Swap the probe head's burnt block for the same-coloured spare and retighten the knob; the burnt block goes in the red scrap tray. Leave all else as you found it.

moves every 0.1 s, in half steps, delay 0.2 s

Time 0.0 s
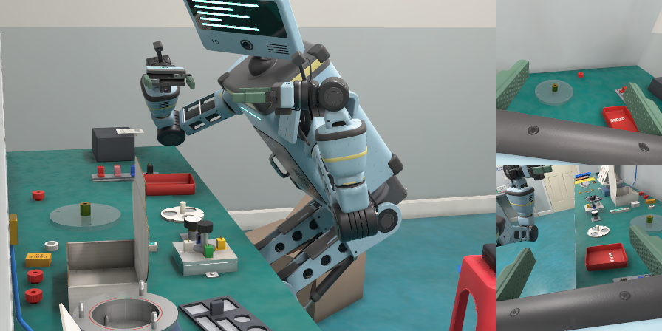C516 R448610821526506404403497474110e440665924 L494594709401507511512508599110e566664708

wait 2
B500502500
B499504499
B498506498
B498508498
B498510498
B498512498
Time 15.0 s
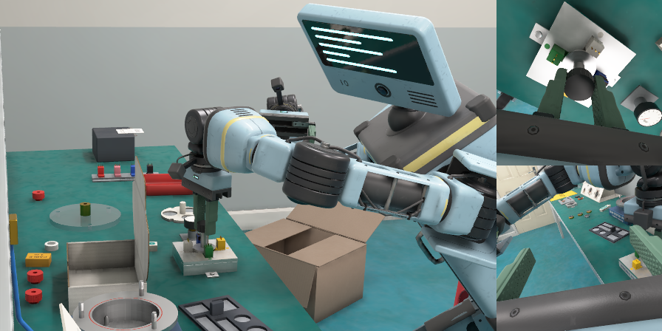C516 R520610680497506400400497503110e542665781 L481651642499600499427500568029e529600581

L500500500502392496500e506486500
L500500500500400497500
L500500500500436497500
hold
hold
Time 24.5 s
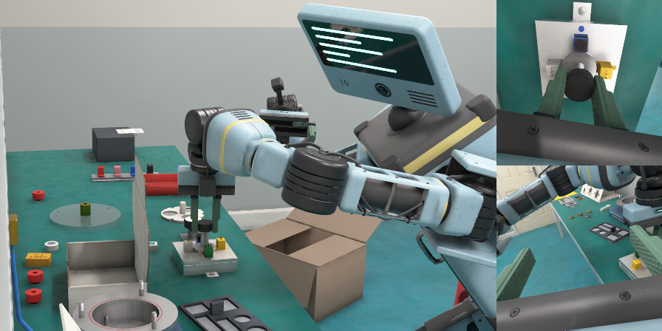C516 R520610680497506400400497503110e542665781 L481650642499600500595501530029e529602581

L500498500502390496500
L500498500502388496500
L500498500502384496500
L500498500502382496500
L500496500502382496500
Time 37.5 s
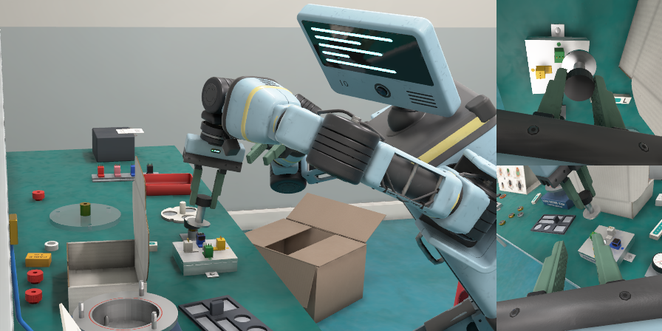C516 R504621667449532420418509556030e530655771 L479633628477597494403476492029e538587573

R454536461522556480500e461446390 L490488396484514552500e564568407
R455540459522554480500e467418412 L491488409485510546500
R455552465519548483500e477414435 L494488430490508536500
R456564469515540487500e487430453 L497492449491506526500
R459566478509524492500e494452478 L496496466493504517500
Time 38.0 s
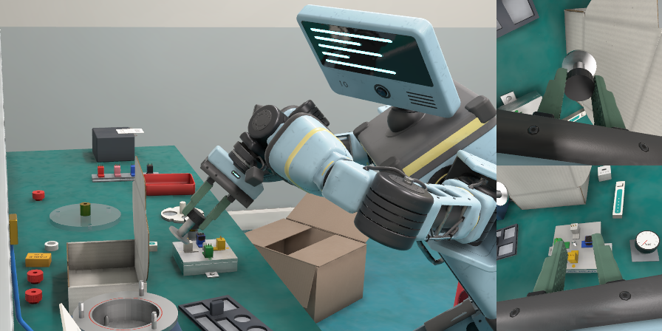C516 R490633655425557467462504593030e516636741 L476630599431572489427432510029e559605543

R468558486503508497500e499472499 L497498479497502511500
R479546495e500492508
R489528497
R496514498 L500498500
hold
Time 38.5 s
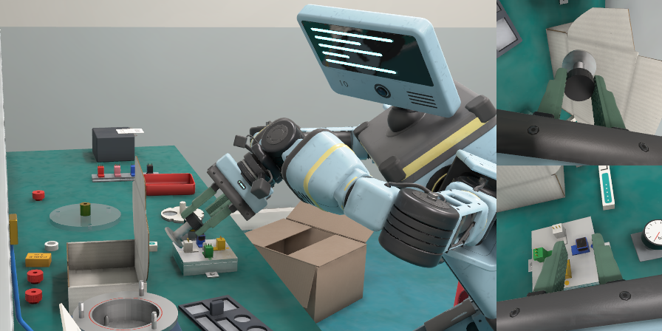C516 R482646652424561478473501596030e516629739 L476629593425565488434426514029e564607539

hold
hold
R492510497501500499497
R485520495503500500497
R483526493503500500500
R483526493503500500500
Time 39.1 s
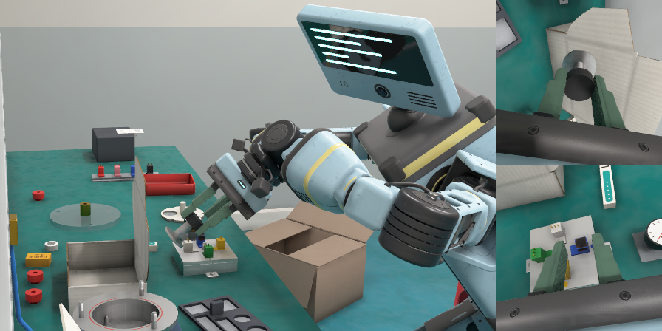C516 R481648651424561478473501596027e516630739 L476629593425565488434426514029e564607539

R486524494
R492522497
R493516498
R494512500
hold
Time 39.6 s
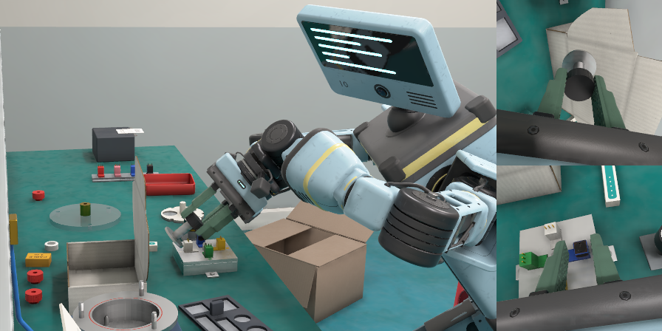C516 R477655650424561479473499596027e516634738 L475629593425565488434426514029e564607539

hold
R500500500500500500484
hold
hold
hold
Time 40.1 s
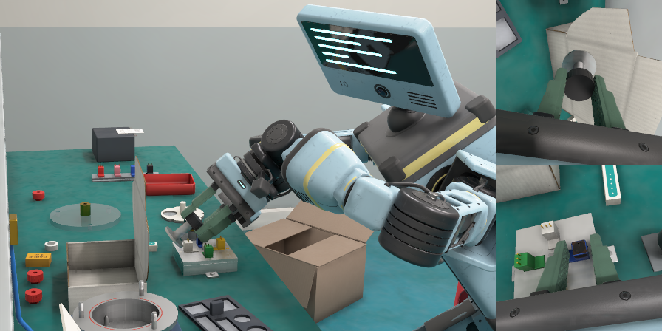C516 R476656650424561479473499596016e516634738 L475629593425565488434426514029e564607539

hold
R500500500500500500495
R500500500500500500504
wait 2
R500488500
R500472500
R501452501
R498438510
R491438541500498503500
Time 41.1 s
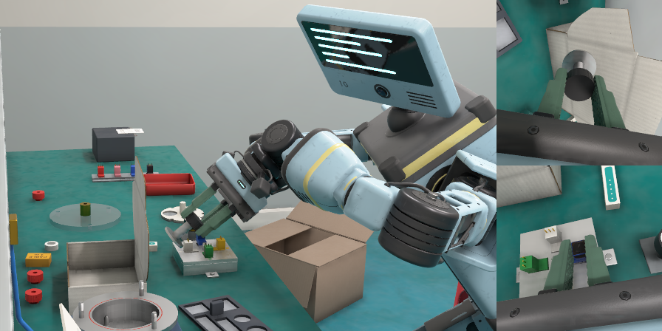C516 R476652650424561479473499596015e516633737 L475629593425565488434426514029e564607539

R483446577498496504500e504474580
R478458601497496503500e511484603
R477468609499496501500e520494609
R478478611500498503500e528500609
R477480612e535500605
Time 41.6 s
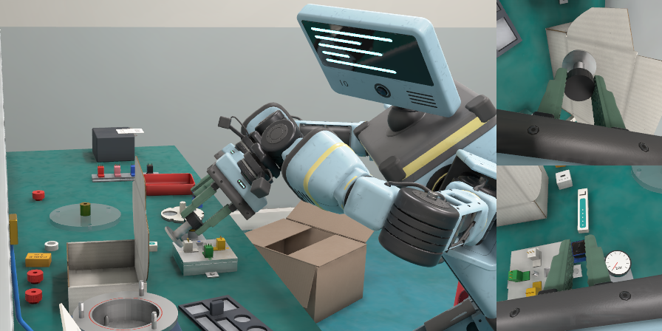C516 R472637670423559476470500595015e518626758 L475629593425565488434426514029e564607539

R477484615499504501500e542504597
R475488616499506501500e547502592
R475492616501508501500e552500588
R477496615500508500500e555500579
R477500615500508500500e557502570
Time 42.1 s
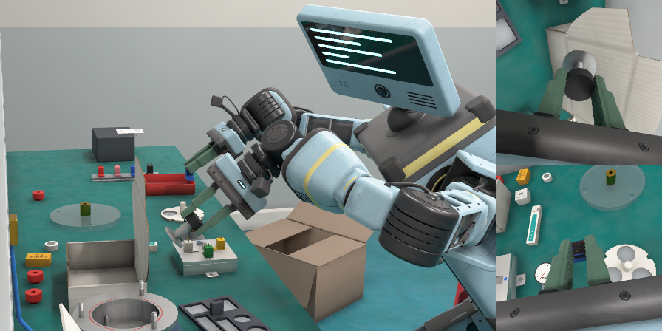C516 R466633702421558478473500596015e530626785 L475629593425565488434426514029e564607539

R475502616501510499500e559502565
R475506616500508497500e560502561
R478510616500508497500e561502556
R477516615502506496500e558502547
R477520612502506496500e553502538
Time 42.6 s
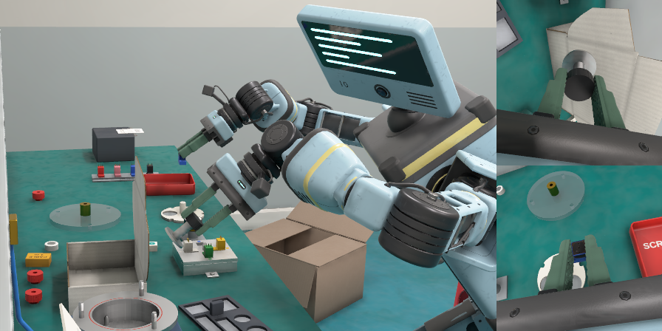C516 R460634735421559484481500598015e547627802 L475629593425565488434426514029e564608539

R476532605502504496500e545504529
R474542591502504496500e536508522
R474550555
R479552522
R486542505
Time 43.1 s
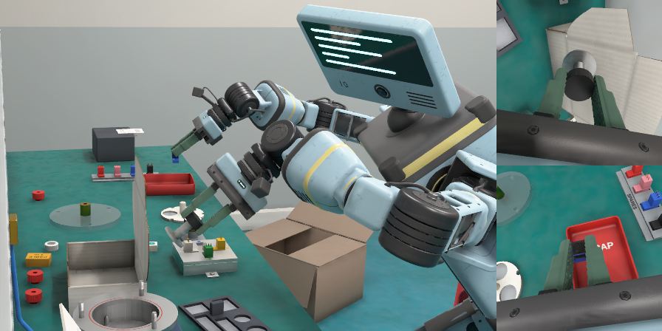C516 R453644760422562488485500599015e558629809 L476629593425565488434426514029e564607539

R492528500
R496512498
R499502499
hold
hold
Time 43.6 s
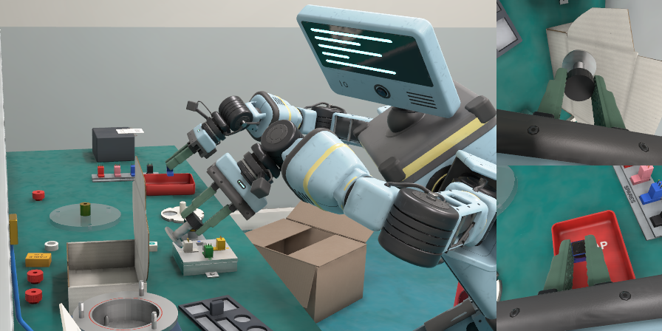C516 R451651760422562488485500599015e557631809 L475629593425565488434426514029e564607539

R496512504
R492524510
R492532510
R495532507
R499528501
R500524500
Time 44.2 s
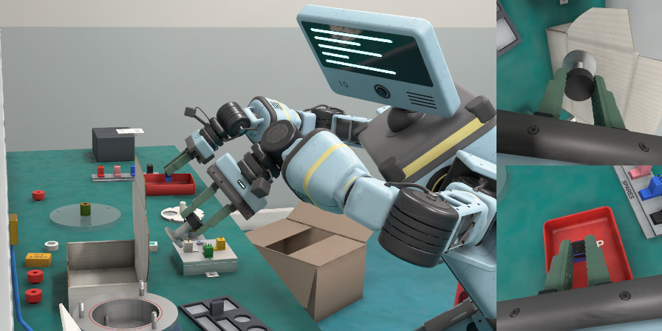C516 R450656762422562488485500599015e558632809 L475629593425565488434426514029e564607539

R500518500
R500514500500500500515
R500508500
hold
hold
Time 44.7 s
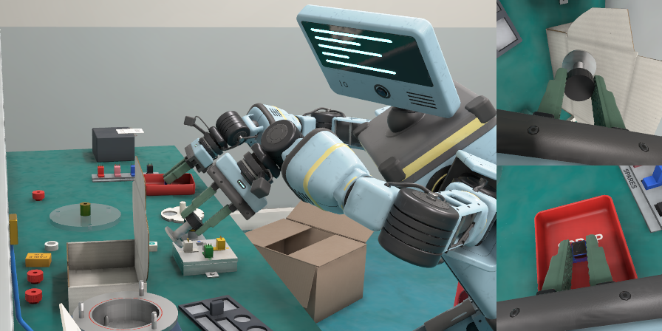C516 R450661762422562488485499599025e558634809 L475629593425565488434426514029e564607539

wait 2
R504486502
R510470502
R514448504
R515434511e511472509
R495434534500498500500
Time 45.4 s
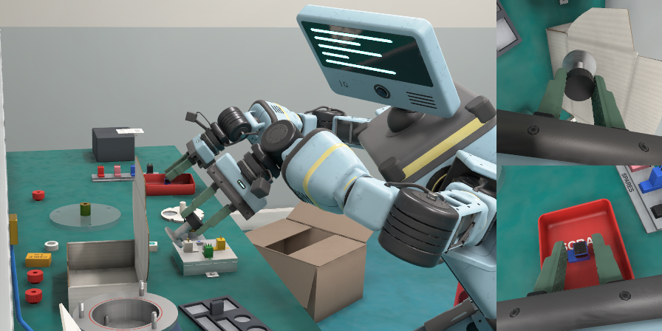C516 R451655763422562488485500599030e559632810 L475629593425565488434426514029e564607539

R471448558499496499500
R451466577499494499500
R439482585499494501500
R435498580499494501500
R437510570500494500500
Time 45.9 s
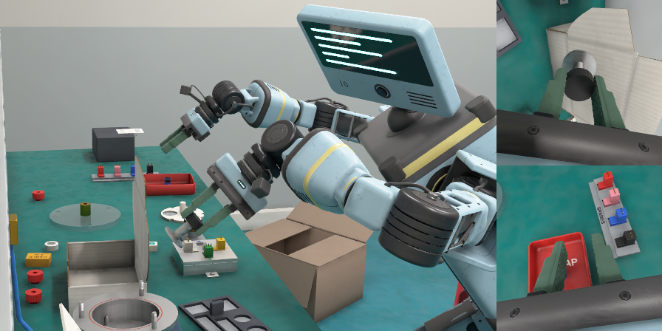C516 R443643779423562485481501598030e557628809 L475629593425565488434426514029e564607539

R450526543
R465538515
R479538503
R489526499
R496512498
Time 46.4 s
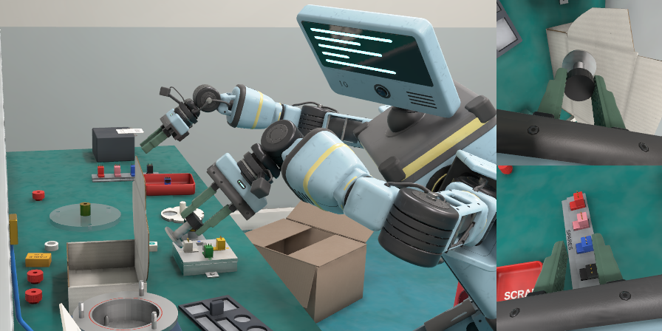C516 R431649789424562483478501598030e549631803 L475629593425565488434426514029e564607539

hold
hold
R492512500500500503497
R482524500
R479530500
R479528500500498500500
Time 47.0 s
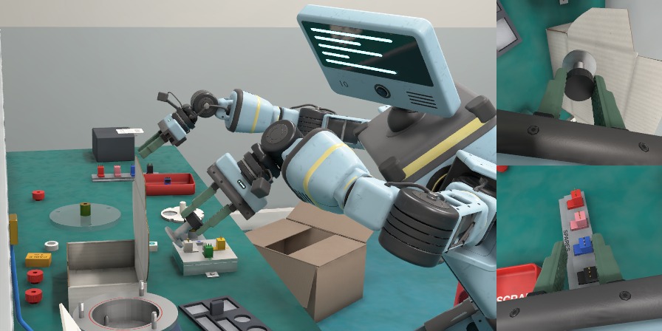C516 R429653789423561483479500598027e547633802 L476629593425565488434426514029e564607539

R483528499
R489524499
R493518498
R496514498
hold
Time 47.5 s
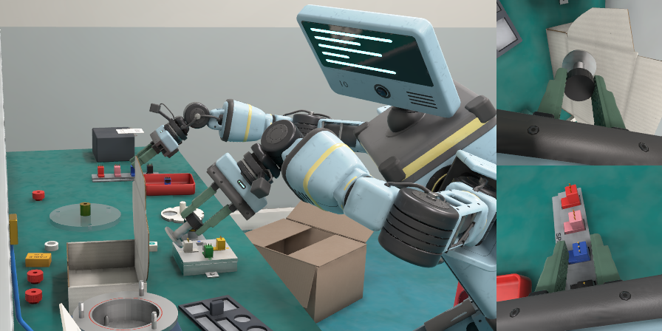C516 R425660789423561482478500597027e544635799 L475629593425565488434426514029e564607539

hold
R500500500500500500484
hold
hold
hold
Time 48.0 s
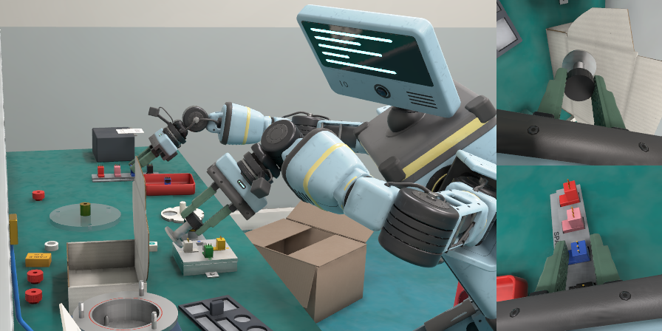C516 R424661789423561482478500597020e544636798 L475629593425565488434426514029e564607539

hold
R500500500500500500495
R500500500500500500504
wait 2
R500488500
R500472500
R501450499
R503436492
R516436458501502501500e508470512
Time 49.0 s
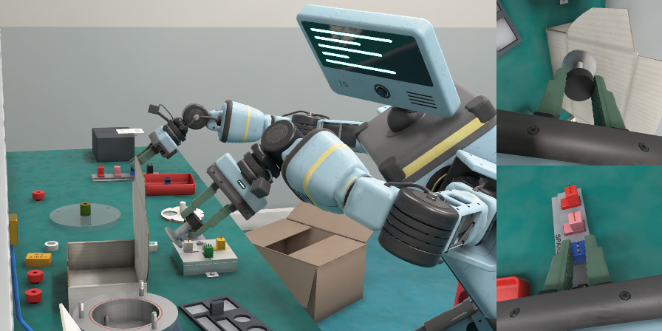C516 R424659789423561482478500597015e543635798 L475629593425565488434426514029e564607539

R531448424500502503500
R541460404498502504500
R542470397498500504500
R544474393
R543474392500500503500
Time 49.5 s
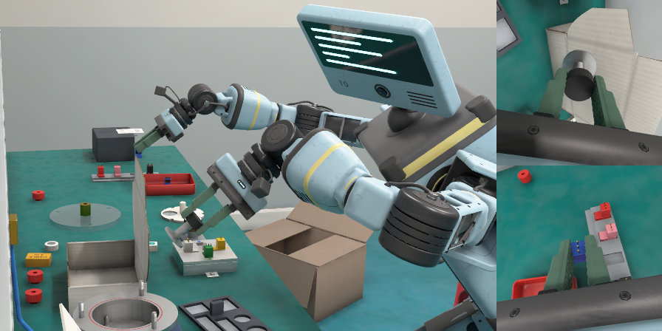C516 R430644774421560483479500598015e546629801 L476629593425565488434426514029e564607539

R544476390
R544480390499498501500e481492485
R544484390499496501500e477492480
R544486390499494501500e470496473
R544488390499494501500e465496464
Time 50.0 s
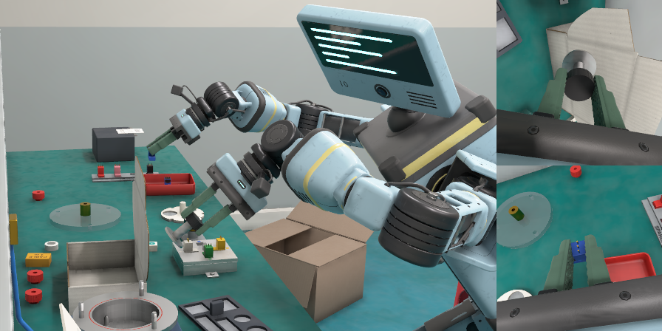C516 R442637744420557483479500598015e544628800 L475629593425565488434426514029e564607539

R546492389500494500500e460496455
R546492389500494500500e457494450
R544494390499492499500e456494445 L500502500500502500500
R544494390e455492438 L500500500
R546496389501496499500
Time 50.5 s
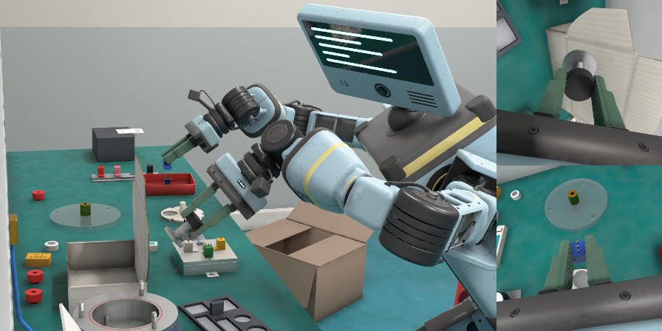C516 R455634710421557477473500596015e532626787 L475629593425565488434426514029e564607539

R546498389
R546504389
R544508390500500497500e463490405
R544508390e469486399
R544508390500502497500e475488394
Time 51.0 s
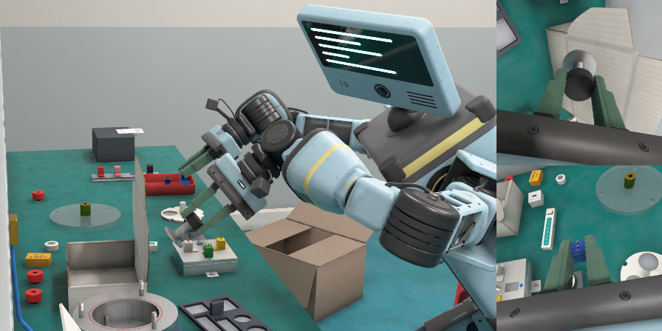C516 R467634679422558476470500595015e520624763 L475629593425565489434426514029e564607539

R543516395502504496500
R527532414
R513550437
R500560465500500500500
R494558487
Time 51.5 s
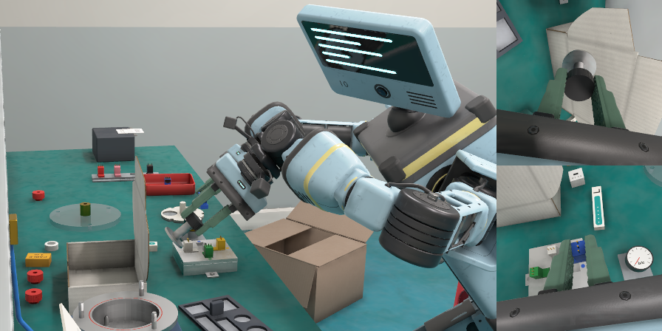C516 R477638654423560478472499596015e515623741 L475629593425565489434426514029e564607539

R493544498
R499530501
R501514501
hold
R500500500
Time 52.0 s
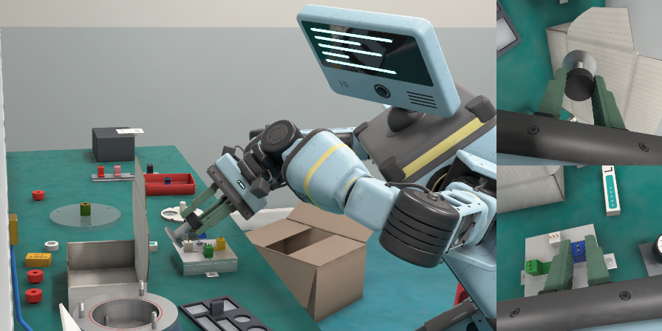C516 R476651649423560478472499596015e516631738 L475629593425565489434426514029e564607539

hold
hold
R499504501
R499508501500500497500
R499510501
R499512501
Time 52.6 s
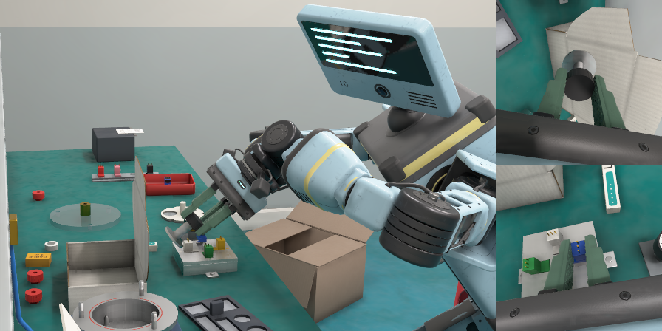C516 R476652650423560478472499596015e516631738 L475629593425565489434426514029e564607539

R500514500
R500516500
R500514500
R500514500
hold
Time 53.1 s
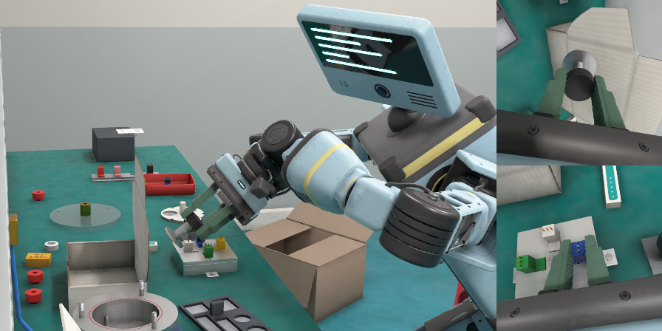C516 R476656650424561478472499596015e516634738 L476629593425565489434426514029e564607539

hold
R500502500501500499511
hold
hold
hold
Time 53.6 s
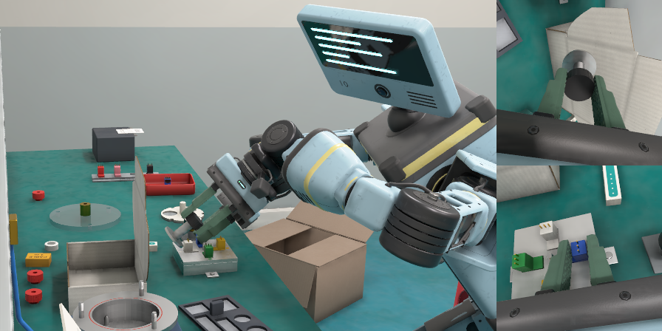C516 R476657650424561479472499596026e516634738 L475629593425565489434426514029e564607539

R501496501 L500500503
R505486503 L501500513502498493500
R510474505 L501502526504496486500
R515458508e497472505 L503504548507494478500
R516446518500498500534e498466515 L506508570510490467500
R503442543499494501500e500470545 L506510591512488454500
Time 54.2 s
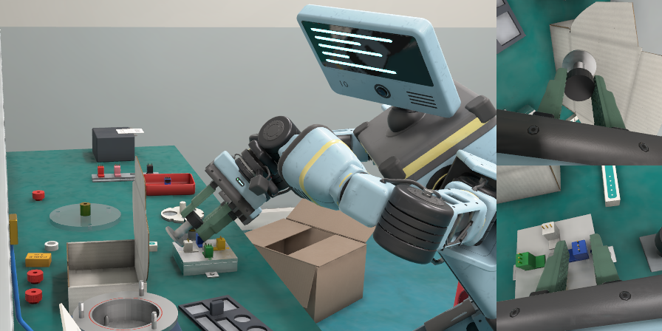C516 R478653650424561479472499596026e516631739 L476630597430570489429431511029e558605543

R483448571499492501500 L510510607514486447500
R470452586499490501500 L512510618516486443500
R466456587499488501500 L512508618517486444500
R467460586499490501500 L511512608516486448500
R469464582500490503500 L511520593514488455500
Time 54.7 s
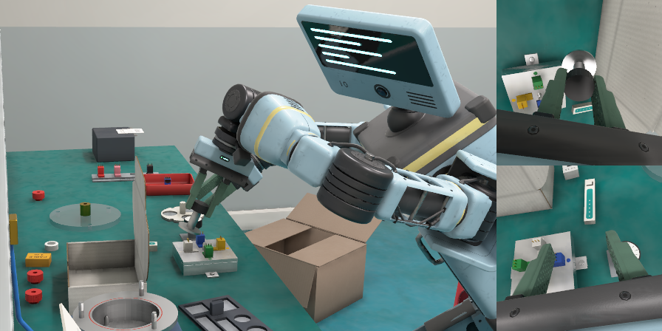C516 R475639667425560473466500594060e518625759 L479632625471595493405471494029e536597569

R472470565501492501500e525488564 L507538558509492471500
R480476547500494500500e520488546 L503552527504496486500
R489482529499496501500e515492532 L501546507502498496500
R492492521e510498520 L500530500
R497496511500498500500 L499512499
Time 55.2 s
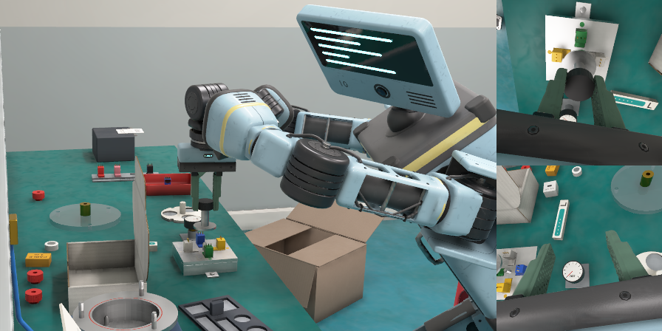C516 R468630685427559466458500591060e525623775 L481642642500600499401500485029e528602582

L500504500
L500500500
hold
L500500500
L500508500501500499500
L500514500503500500500
L499518499
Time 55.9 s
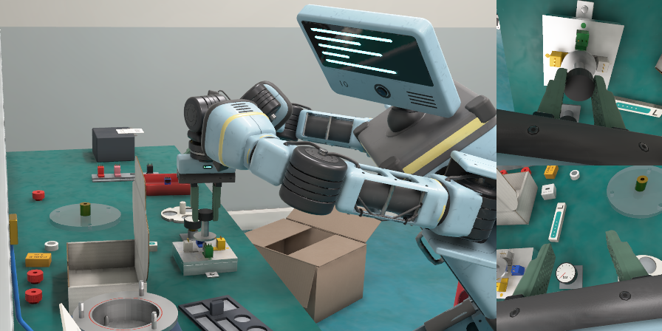C516 R467629687427559465457500590060e525623776 L481645642500600499401500485029e528604582

L499516501
L499514501
L500512500
L500508500
hold
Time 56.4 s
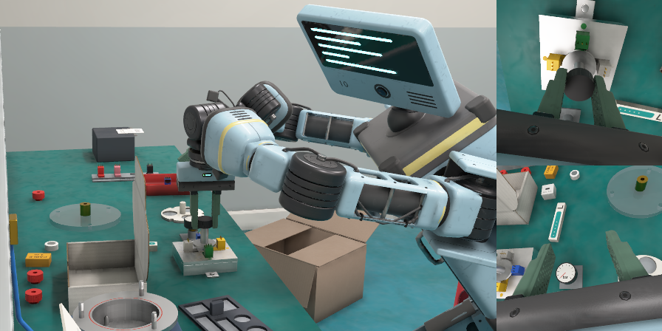C516 R467629687427559466457500590060e525623776 L481649642500600501401500485029e528606581

hold
L499502499500548500500
L500502497499598501500e499502501
L500502497500616503500
L500502497500618503500
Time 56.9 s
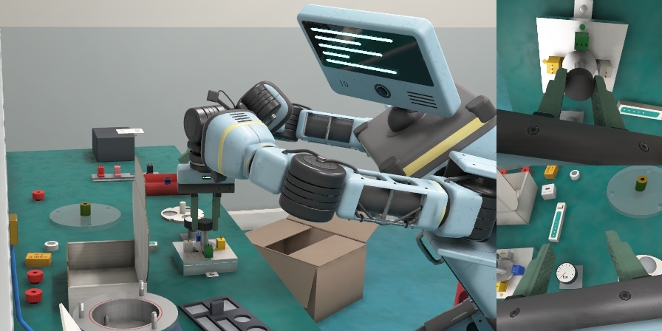C516 R467629687427559466457500590060e525623776 L481650642500600500400500510029e528606581

L500502497500618503500
L500502497501618504500
L500502497501618504500
L500502497501618504500e500502497
L500502497503618503500
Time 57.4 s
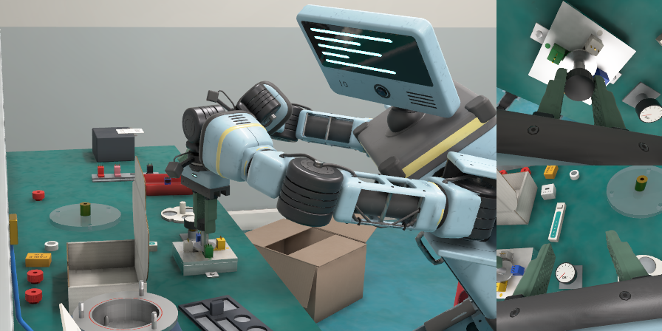C516 R467629687427559466457500590060e525623776 L481650642501600499464501593029e527609582

L500502497503618503500
L500502497501618501500
L500502497501618501500
L499502496503618503500
L499502496503618503500
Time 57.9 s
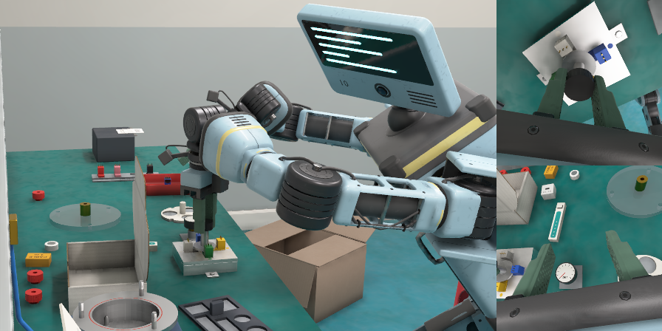C516 R467629687427559466457500590060e525623776 L481650642501600499568500573029e526610582

R499500499 L499502496501618501500
L499502496500618503500e500502497
L499502496500618503500
L499502496503618503500
L499502496503618503500
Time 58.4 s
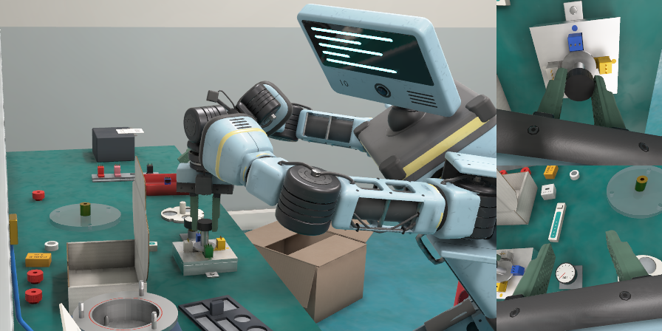C516 R467629687427559466457500590060e525623776 L481650643500600499596500471029e526612582

L499502496501618504500
L499502496501618504500e503500492
L499502496501618504500
L499502496503618503500
L499502496503610503500
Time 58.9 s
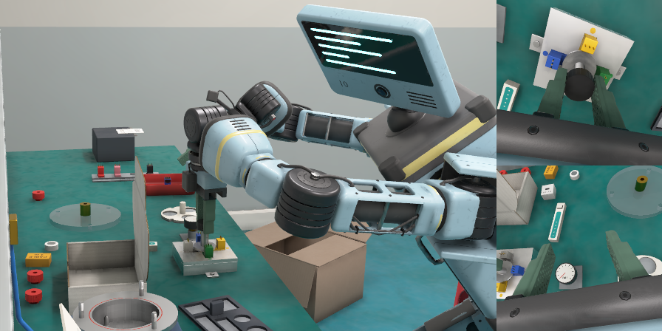C516 R467629687427559465457500590060e525623776 L481650642500600500517500401029e526613582

L499502496501568501500
L499502496501524501500
hold
hold
L500500500500500500500
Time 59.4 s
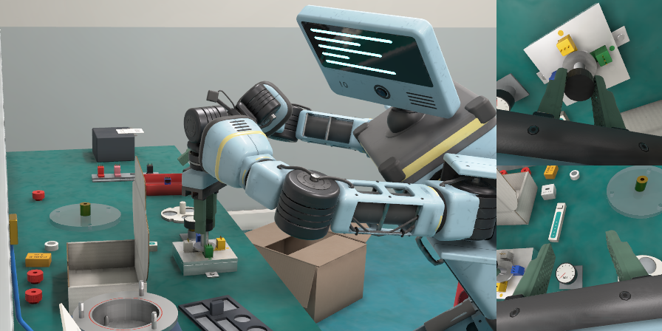C516 R467629687427559465457500590060e525623776 L481650642500600500454500411029e526614582

hold
hold
hold
L499500499501454501513e507464493
L499502499500408500500e513454488
L500500497501390499500
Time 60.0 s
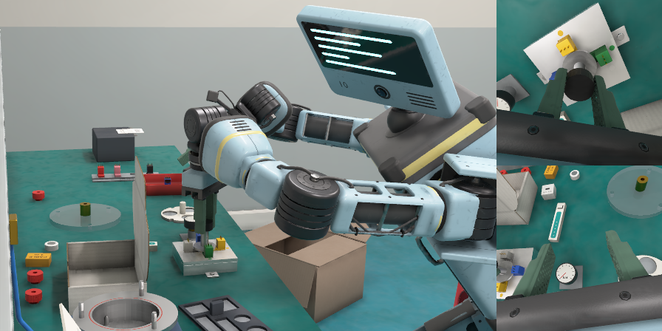C516 R467629686427559466457500590060e525623776 L481650642500600500466500406034e527611581

L500500500501386499500
L500498500500384500500e501488501
L500500500500382497500
L500500500500382497500e503486500
L500502500500382497500
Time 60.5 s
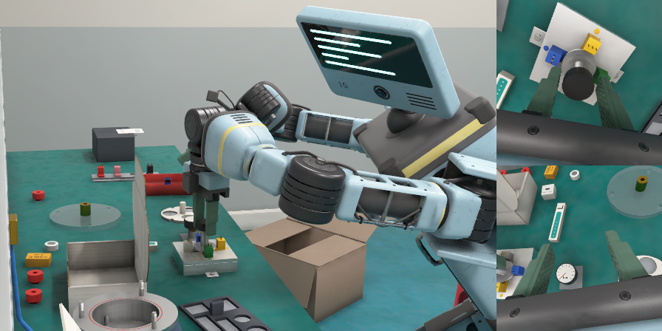C516 R467629687427559465457500590060e525623776 L481650642499600500567500426042e528606581

L500500500500382500500
L500500500500382500500
L500498500500384497500e504484502
L500500500500384497500
L500500500499384499500
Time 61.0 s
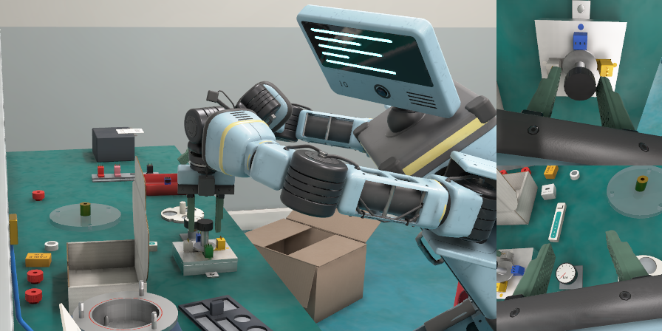C516 R467629687427559466457500590060e525623776 L481650642500600500596500528042e528603581

L501500501499382499500
L500500500500386500500
L500500500501392499500
L500500500500390497500
L500500500500386497500
